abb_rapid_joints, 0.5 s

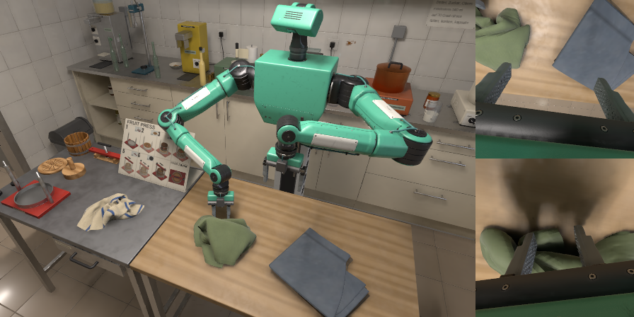R joints 56 41 -92 106 -134 65 -130, 521 -151 24, 24 10 -97, -41 91 -1, 50. L joints 89 34 -82 106 -89 97 -108, 550 111 338, 0 0 -100, 0 100 0, 110. Torso joints 749. Camera 1311 291 985, -74 -34 -58, -41 91 0
T_ROB_R: MoveAbsJ [56.4,41.3,-92.1,106.5,-134.2,65.2,-129.8], vmax, fine, tool0;
T_ROB_R: g_MoveTo 50.0;
T_ROB_L: MoveAbsJ [88.6,33.7,-82.3,106.0,-89.3,97.0,-107.7], vmax, fine, tool0;
T_ROB_L: g_MoveTo 110.0;
Set_torso [749.0];

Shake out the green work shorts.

T_ROB_R: MoveAbsJ [55.6,40.6,-92.3,104.6,-134.4,63.6,-130.4], vmax, fine, tool0;
T_ROB_L: MoveAbsJ [88.6,33.6,-82.3,105.9,-89.3,97.0,-107.8], vmax, fine, tool0;
